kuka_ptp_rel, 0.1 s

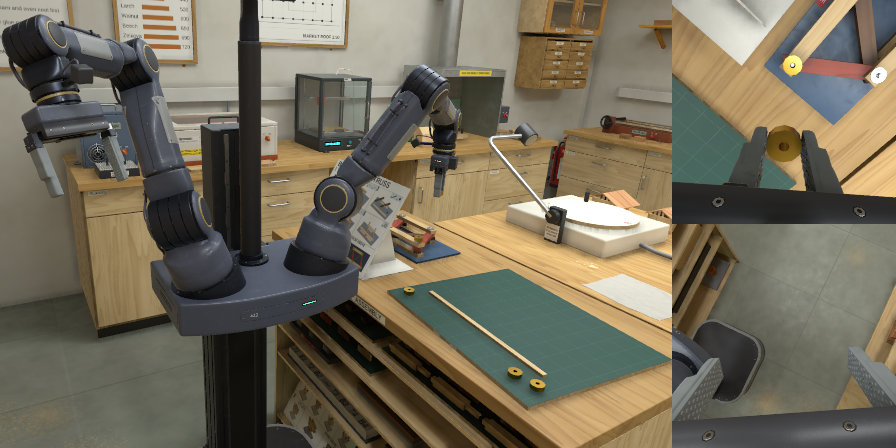R joints 25 -25 -7 95 2 89 -66, 255 -389 441, 35 20 -91, 50 -86 0, 110. L joints 42 19 -80 90 30 71 90, -30 619 236, 0 -1 -100, -58 81 -1, 29. Torso joints 588. Base. Camera 1160 -488 675, -80 50 -33, 51 86 4

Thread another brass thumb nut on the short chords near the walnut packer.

L: PTP_REL {A1 7.03, A2 4.29, A3 2.48, A4 -3.21, A5 4.56, A6 1.50, A7 3.69}
L: GRIP(17.1)
